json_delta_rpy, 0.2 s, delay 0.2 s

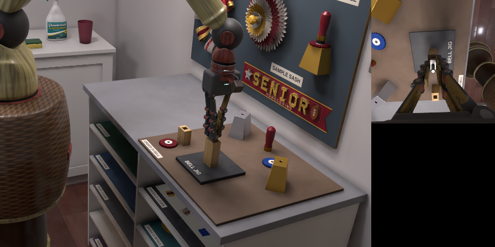R 617 -90 129, 0 0 -100, -91 -42 0, 13. Base. Camera 401 -1279 714, 10 90 -43, 99 -7 9

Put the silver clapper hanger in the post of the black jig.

{"arm": {"position": {"x": -0.4, "y": -0.1, "z": -4.4}, "grip": 0.00}}
